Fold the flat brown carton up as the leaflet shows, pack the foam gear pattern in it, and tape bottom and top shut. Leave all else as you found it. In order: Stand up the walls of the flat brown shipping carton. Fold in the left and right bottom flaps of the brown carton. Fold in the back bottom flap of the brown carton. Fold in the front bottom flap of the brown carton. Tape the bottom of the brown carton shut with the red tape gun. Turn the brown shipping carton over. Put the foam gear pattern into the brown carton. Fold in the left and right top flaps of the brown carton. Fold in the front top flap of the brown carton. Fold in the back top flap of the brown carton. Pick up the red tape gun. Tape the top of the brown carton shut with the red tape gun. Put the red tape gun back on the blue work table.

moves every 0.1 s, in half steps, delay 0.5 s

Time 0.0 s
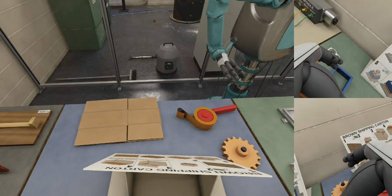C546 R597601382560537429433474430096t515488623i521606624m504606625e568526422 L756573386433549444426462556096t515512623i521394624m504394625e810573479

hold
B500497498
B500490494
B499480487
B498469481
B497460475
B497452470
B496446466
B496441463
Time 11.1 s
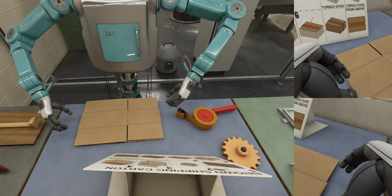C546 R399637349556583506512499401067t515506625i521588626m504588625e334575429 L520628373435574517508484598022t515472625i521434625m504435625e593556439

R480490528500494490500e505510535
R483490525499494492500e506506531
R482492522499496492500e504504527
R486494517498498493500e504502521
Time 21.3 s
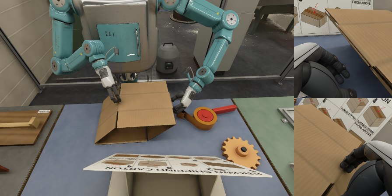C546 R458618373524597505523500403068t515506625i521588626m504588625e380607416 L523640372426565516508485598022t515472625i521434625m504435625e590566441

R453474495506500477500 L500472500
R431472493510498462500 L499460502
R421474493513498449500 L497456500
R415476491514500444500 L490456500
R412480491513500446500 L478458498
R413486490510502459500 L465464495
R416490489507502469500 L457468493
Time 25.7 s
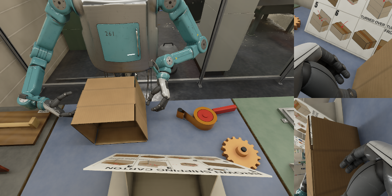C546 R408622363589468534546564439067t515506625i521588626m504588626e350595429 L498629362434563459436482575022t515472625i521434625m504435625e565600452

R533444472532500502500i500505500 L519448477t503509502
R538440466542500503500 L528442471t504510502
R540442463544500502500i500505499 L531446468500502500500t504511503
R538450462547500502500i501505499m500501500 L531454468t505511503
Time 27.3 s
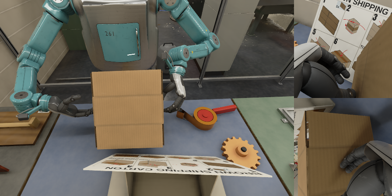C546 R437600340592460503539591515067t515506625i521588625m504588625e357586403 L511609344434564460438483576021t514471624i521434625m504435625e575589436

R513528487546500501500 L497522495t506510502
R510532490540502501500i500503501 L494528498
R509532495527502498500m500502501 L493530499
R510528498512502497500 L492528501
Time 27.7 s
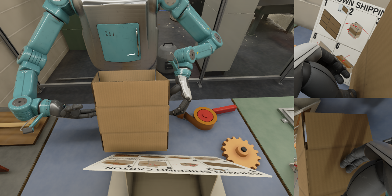C546 R441601333593464489537581545068t515506625i521589625m504588625e363585395 L515609340434564460438483577023t515472624i521434625m504435625e576587434

R508522499 L490524502
R508518499498502499500 L492518501t505510502
Ri500502499 L492510501t505510502
hold
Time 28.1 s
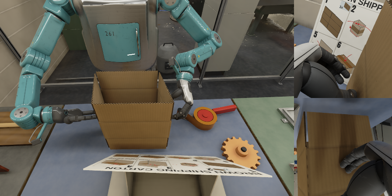C546 R442608330593471479535564568068t515506625i521589625m504588625e370584390 L516613338434564460438483577023t516473624i521434625m504435625e576588435

hold
R507498501
R504498501t500497500i500506499m501507500 L493500502t502502501i500502500m501503500
R493496499500500497500t500491500i500513499m501514500 L506498502t500496500i500504500m501505500
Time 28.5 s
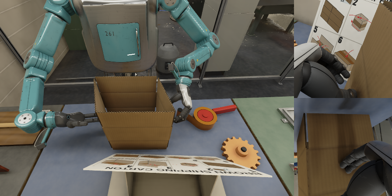C546 R442613329593472477535561571068t515506625i521588626m504588626e374585389 L517618338434564460438483577023t516472624i521434625m504435625e574590436

R476492498494500498500t500486500i500519498m501521499 L523496503t499495500i500504500m500505500
R454484499478502498500t500485498i500515498m500522498 L549488503500502500500t499493499i500505500m500504500e538456510
R438476504460498499500i500506499m500509499 L560480505502504501500t499497499i500501500m500501500
R444470506445492505500t500495499m499500501e447480514 L553476507503512503500t501491498i500505499m500503499
R461472507433488510500i500498501e450476511 L536478506503518503500t500499500i500502500m500501500
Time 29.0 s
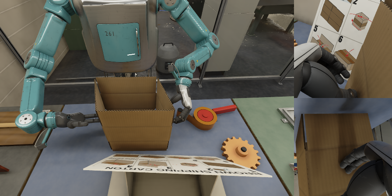C546 R442614329593472477535561571067t515506625i521588625m504587625e374585389 L517618338434564460438483577023t516472625i521434625m504435625e574590437

R478474508429484515500m500497501 L522480505505524504500t500495499i500504499m500502499
R488478508428480519500 L510482503506528505500t499502501i500500501m500500501
R492478509427480521500 L509484502506528505500
R494478511427480521500 L507484503506528505500
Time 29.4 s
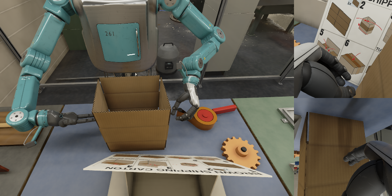C546 R434610330593468483535571561096t515490623i521608623m505611624e368584391 L525616339433563462439482578011t515466624i521440625m504440625e581582439

R494478513427480521500 L507484503506530505500t500501500
R496478512428482519500 L505484504506530505500
R497478513428482519500 L503484503506530505500
R496476515427480521500 L502484504505530507500m500500499
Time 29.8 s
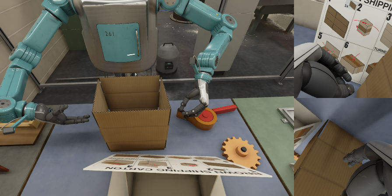C546 R428605333597476510521596520096t515488623i521606624m504607626e359579394 L530612341426562476454478586005t515462624i521443625m504442625e589568438

R496476515427480521500 L502484504505530507500
R497478516428480519500 L502484504506530505500
R497476516429478518500e467480532 L503484503503530503500
R497476516431476516500 L502484504497530503500
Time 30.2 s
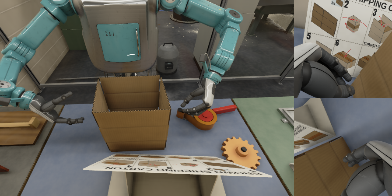C546 R427601336595503530507594468096t515488623i521606624m504607625e351576398 L532608342420560495474473593008t515465624i521442626m504442626e590563434

R501476511433468513500 L499484507484532500500
R504476508436460510500 L497486510473536496500
R505476504440454508500 L496488512464538494500
R506474502441450506500 L493486512457538493500
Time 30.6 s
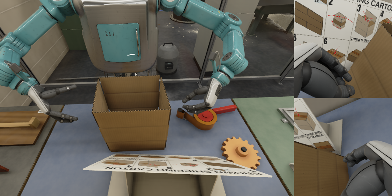C546 R426597339587536533503564423096t515488623i521606624m504607625e343572404 L532605344419557515496468595008t515465624i521442626m504442625e588566430

R506474502443448508500 L492488514454536494500
R506476505443448508500 L493488515454538494500
R506474505441448506500 L493488515455538495500
R506476505441448506500 L493486515455538495500
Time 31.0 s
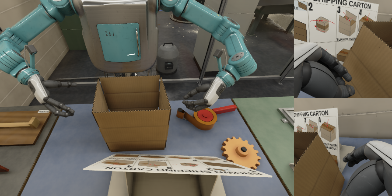C546 R426593342575560527520519404096t515488623i521606624m504607625e339570409 L532601346425559529519478596008t515465624i521442626m504442625e586569426

R505476504441448506500 L493486515454538494500e497504500
R506476505443448508500 L495488516454538494500e498504499
R512480504444452509500 L495488516454538494500e497506497
R522486505450456508500 L493488518455538495500
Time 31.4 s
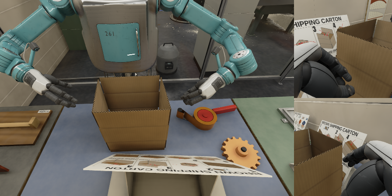C546 R426589342563574524550486415096t515488623i521606624m504607625e341572407 L531599348434571527542505591008t515465624i521442626m504442625e585571427

R548500508465468508500 L493486518455538495500
R573516508481482511500 L495490516457538493500
R583524505491492511500 L496492515461532494500
R574524503498498509500 L497492510467526497500
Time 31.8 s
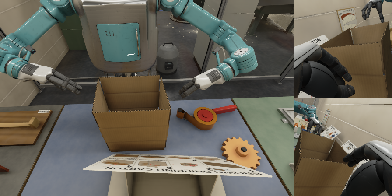C546 R427583343551586509580457459096t515488623i521606624m504607625e346574403 L530596352446582516568533565008t515465624i521442626m504442625e584572427

R546516504 L497496507481516498500
hold
hold
hold
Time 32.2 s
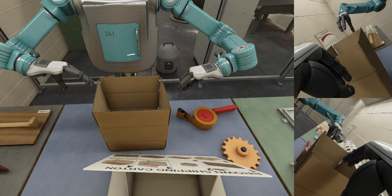C546 R437583344544590497589456492096t515488623i521606624m504607625e353576396 L529594355452588501584545530008t515465624i521442626m504442625e583574427

R525498504499502494500 L473500486498502512500
R551496507499502492500e520508491 L446500472497502523500
R562496506499502492500e527508486 L434500470498502524500
R563496504499502492500 L434500477498502519500
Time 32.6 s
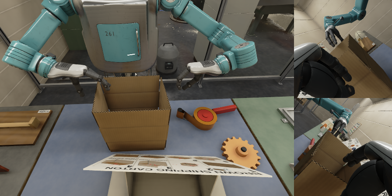C546 R447587344540591497591459493096t515488623i521606624m504607625e359577392 L529593356453588493587547512008t515465624i521442626m504442625e583575427

R560502505 L438502488
R557508505500500500500 L445508495499500504500
R556520504501500506500 L451518497
R556532504501498511500t501506502 L457530499m500497501
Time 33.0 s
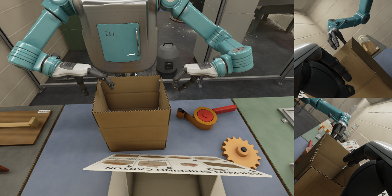C546 R452586345543590496590456492096t515488623i521606624m504607625e361578391 L522593353446584493583554510008t515465624i521442626m504442625e579579424

R552544503501496521500t502508503 L470540499i501496501
R544550502502494530500t502509503 L484540500i501496500
R539556503503496538500t502510504 L496530502i501497500
R532558502503496544500t501511504 L502520501501498498500i500499500
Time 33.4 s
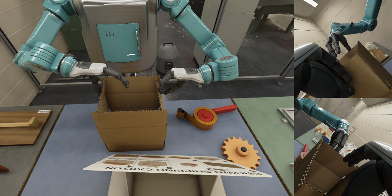C546 R465586346546589496588454492096t514483621i521606624m504607625e368580387 L509593350439579493578561509006t515465624i521444625m504444624e573585419

R520552501501496540500t501511504 L512498502t500505501i499500500m500501500e514490508
R513544500501498531500t501510503 L523470500500496500500t500506502
R507530501501500518500 L528440484500490497500t500502501i500501500
R504518501501500508500m499499500 L523424465501484496500
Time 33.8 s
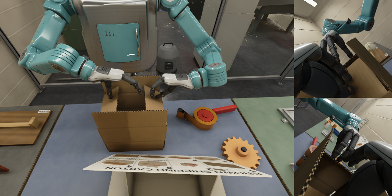C546 R475594347531595498595469494096t515482621i521606624m504607625e379578382 L503599349438578493578562509006t515463624i521442625m504441625e569588419

L509418441502480494500
Rm499499500 L497424423501478493500
Rt501504501 L485440416489474494500
L478456416478472498500
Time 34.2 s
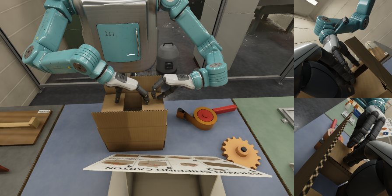C546 R479604347504600500600496496096t515489623i521606624m505607625e390573376 L505598350439579492578562510009t515465624i521441625m504442625e571587420

Rt503503501 L468480418467470499500t500499500
Rt503502501 L465500423458468502500
Rm499499501 L466520437455474502500e469540506
Rt502501500 L473534457459482500500
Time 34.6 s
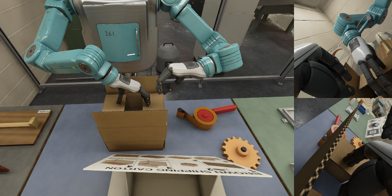C546 R479606347500600500600500497096t515490623i521606624m504607625e392572376 L508582338444582485579558522009t515465625i521441625m504442625e573579412

Rt504501500 L482540488470490499500
Rt503501500 L489534514482494501500
Rt502501500 L494524533
Rt501501500 L496516543497500500500
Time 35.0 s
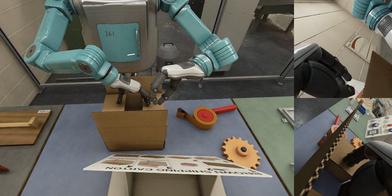C546 R479606347500600500600500497096t515490623i521606624m504606625e392572376 L502576319451575456574563525008t515465625i521441625m504442625e567581406

L497518549
Rt500501500m499500500 L496522550t503503500
L497530552
Rt498500500 L497536552t506505501
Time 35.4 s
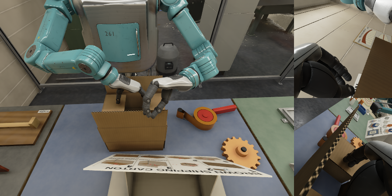C546 R479606347500600500600500497096t517489623i521606624m504606626e392572376 L497582315456563436572568517008t515464625i521441625m504442625e562589410

R497504497 L495542547t506506501
R496500499t497500500 L496548540504502498500t506507502
R492480504500502497500 L497548533510506498500
R487458507499504494500t498501500 L498546524515510497500t505505501
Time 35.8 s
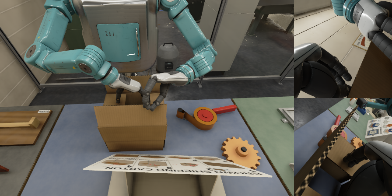C546 R479606347500600500600500497096t518489623i521606624m504606626e392572376 L497584324456562435572568516005t511461624i521441625m504442625e566591418

R477430510500506484500 L499542514521514496500t504504501
R469410513499508476500t500499501m501500500 L498536506527516496500
R460400514498510468500m500503499 L496528502531520494500
R452412521498510465500 L498508493532524492500t503506502
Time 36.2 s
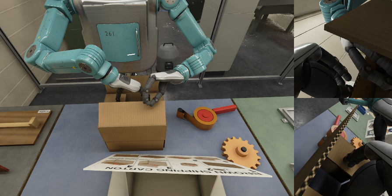C546 R479605348500600500600500496096t517488623i521606624m504606625e392572376 L496592334456563435572567516007t514464624i521441625m504442625e569593428

R448434530498510465500 L499484482535530492500
R444456537497508469500 L499462469536534490500t502506502
R449474538499504476500 L498450452530530491500
R457486537498504483500 L492456437523522493500t499504501
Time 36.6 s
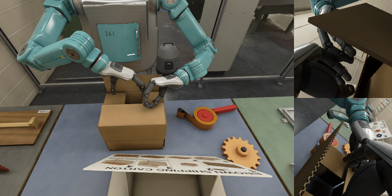C546 R476592350511599498599489492096t515489623i521606624m504605626e384570376 L496599338453571449575563519007t516464624i521441625m504442625e569592427

R465496534499504489500 L480486425514510496500t498502500
R471502530501502493500 L473520422t498499500
R473504530501502496500 L469552437498500499500t498497499
R473506530500502497500 L467568455t498496499
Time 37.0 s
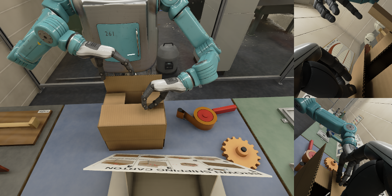C546 R466576356535594494592465486096t515488623i521606624m504607625e368574384 L496597335449583478582555516009t518466625i521441625m504442625e566585410

R477504525500502497500 L472568477
R481504521500502497500 L479554494
R490502512 L490532500
hold
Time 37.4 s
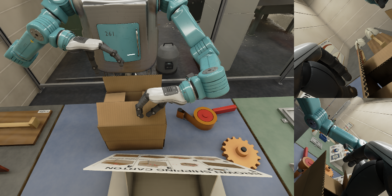C546 R458574363544590492588455484096t515488623i521606624m504607625e357577393 L492593320450587493585550513012t517469625i521441625m504442625e553577391

hold
hold
hold
hold
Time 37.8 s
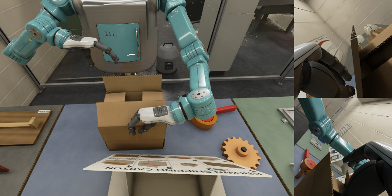C546 R453575369546588491587453483096t515488623i521606624m504607625e351577399 L486607315450586492586550513009t515465625i521441625m504442625e543578387

Rt518511503i501507497m500503500
Rt546537498i502518491m500512497
Rt559567480i504531480m500529491
Rt540587460i505530477m500538482
Rt500583454m500528485
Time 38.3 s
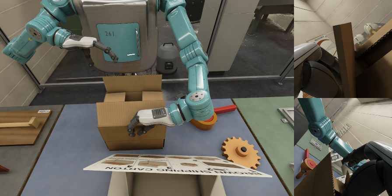C546 R453575369546588491587453483096t515488623i521606624m504607625e350577400 L486608315451587492586550513008t515465624i521441625m504442625e543579387

Rm500514489
Rm500508492
Rt489507497i500504495
R500506503t493504499
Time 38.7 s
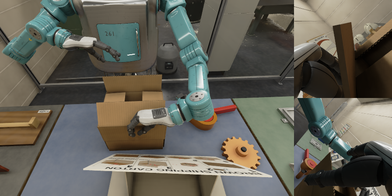C546 R453575369546588491587453483080t570533616i524629611m504628620e350577400 L486608314451587492586550513008t515465624i521441625m504442625e543579387

R507530513499502504500 L499500502
R516560525495504509500 L495500503
R522584533493506515500t499501499 L495502503
R525596530492506517500t501500499 L495500503
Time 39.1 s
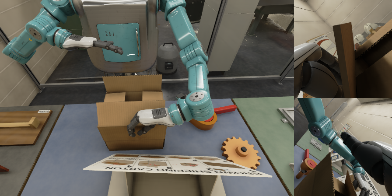C546 R453575369546588491587453483029t561601576i526639603m504651605e350577400 L486608314451587492586550513008t515465624i521441625m504442625e543579387

R519586508494508513500 L495500503
R513566484496508512500t500500499 L495500503
R507538462497506510500t499500500
R504516450498504509500
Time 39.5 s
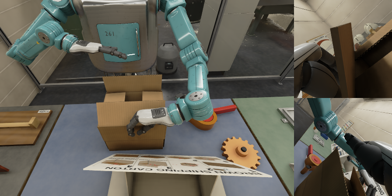C546 R455584373541590488588457482028t556604575i526640602m504653602e351580402 L485608315451587492586550513008t515465624i521441625m504442625e543579388

R499512443498508512500
R498520445500514516500
R498538458501526518500 L500498500t502500500
R501552470501534518500 L504490501
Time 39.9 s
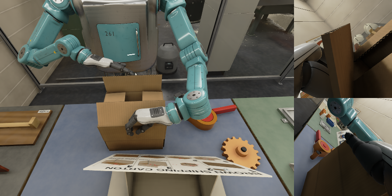C546 R458601373531593483591465479028t556604574i526640602m504653602e355588405 L484608316451587492586550513008t515465624i521441625m504442625e543580388

R503554487500532516500m494496505 L513466503t503499500e521486499
R500546497503524512500m494493509 L522442508
R496534502504514508500i501502497m495492510 L526428528
R497524500i502502498m496492510 L522430549
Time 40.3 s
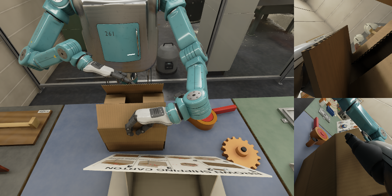C546 R458604362522595479592473473030t555604574i526640602m509657597e360587400 L484608315451587492586550513008t513465624i521442625m504442625e543579388

Ri502501498m497493508 L515458561t499500500
Ri502501498m498493508 L507492562
Ri502501498m499493508 L501526550
Rm499493508 L498548534t501501500
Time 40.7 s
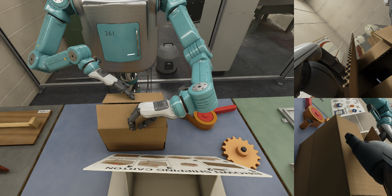C546 R458613359512596475587478456031t555604574i525643598m504657597e366593402 L487599317451587492586550513008t516464624i521442625m504442625e547577388

Ri502501497m499493507 L498556522
Ri502501497 L498550512t503502501
Ri502501497m500494507 L499532504t503503501
Ri501501496m500494507 Lt504504501
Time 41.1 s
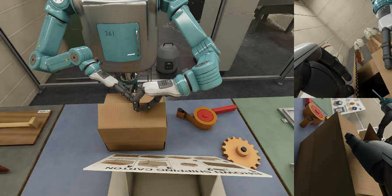C546 R458614359511596475587478456030t555604574i526643597m503655600e366594403 L490592329451587491586550513007t513464624i521442625m504442625e558579396

Ri501502495 Lt504505502
Ri501503494 Lt504506502
R496506499503506503500i499500500 Lt503510502i500497500m500496500
R484500495503522503500i499499502 Lt503517501i500491500m500491500
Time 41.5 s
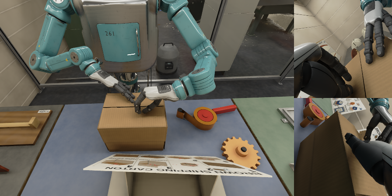C546 R458614359511596475587479456030t555604574i527643598m503653602e366594403 L490601333451587491586550513005t513462623i521442625m504442625e560584402

R470498489503540503500i499499503m499493506 Lt503526501i500486500m500486500
R468506482503546503500i499498503 Lt503534500i500483500m500483500
R473518479503542503500i499499502m498495504 L503504500t502541498i500482500m500482500
R483522483503526503500m498496504 L511490499t501543497i500486500m500486500
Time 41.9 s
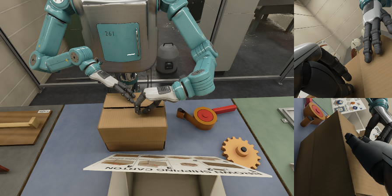C546 R458614359511596475587479455031t555604574i528646592m504653602e366594403 L490602334451586491585550513005t515462624i521442625m504442625e559585402

R489522491502512504500m499496503 L524478502503496497500t502541496
R492520494m499495504 L547480509507484495500t498531495e546482526
R493516497i498496505m499495505 L569488519509472495500t500517496
Rm499495505 L587506529512462494500t498504498
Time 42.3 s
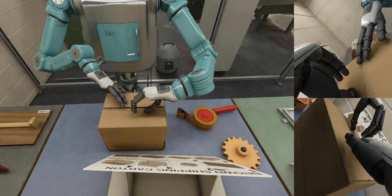C546 R453614356504596474572479434029t555604574i527645595m504650605e368597406 L489601334450586492585551513033t518473623i521425625m504425625e559585402

Ri498495506m499496505 L595526535515454491500t502488503
Ri498494507 L599538536516450490500t500481505
Ri498494508 L599538536516450490500t500481504
Ri498493508m499495506 L599538536516450490500t499487502
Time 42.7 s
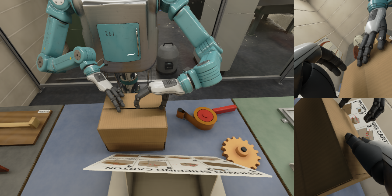C546 R452616355503596472568477430031t555604574i528647592m504653601e369599409 L497597335453588490585547521084t517514620i521415625m504415625e564582404

L599538536514450488500t499493501e556414581
Ri498493507 L599540536514450488500t498496500
Ri499494507 L599540536516450490500t498498500
Ri499494507 L601538535516450490500
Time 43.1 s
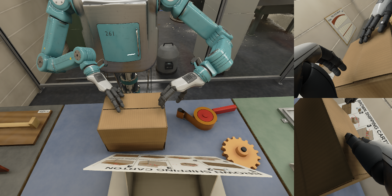C546 R452616355503596472567477430031t555604574i527646593m504654601e369599409 L515601342462591486577540550077t518506622i521414625m504415625e580577423

Ri499493507 L598538535514450488500
Ri500494506e504500495 L593536534515452491500e503418505
Ri500494507e504500495 L592534533515454491500e500452510
Ri500493507 L596534531514450488500
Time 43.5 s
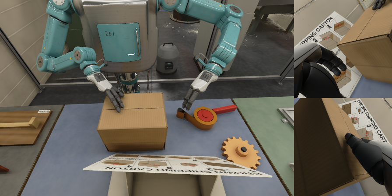C546 R452616355503596472567477430030t555604574i526644596m504653602e369599409 L537610350475596485555527579064t517493624i521414625m504415625e592560440

L597538532514450488500
Ri500494507 L590534529513454490500
Ri500493507 L577530526512460492500
L547518515508476493500
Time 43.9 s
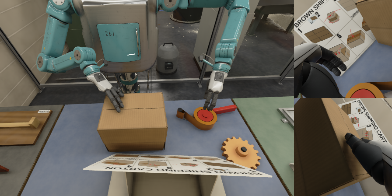C546 R452616355503596472567477430030t555604574i526644596m505653602e369599409 L561619359488599489520513597063t515492624i521414625m504415625e595538444

Ri500494506 L517508504504490498500
Ri500493507
Rm498496505
hold
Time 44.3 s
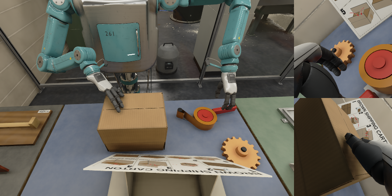C546 R452616355503596472567477430030t555604574i527644596m505653602e369599409 L582626367498600497486502599063t515492624i521414625m504415625e595534446

hold
hold
Rm498497504
Rm499496504
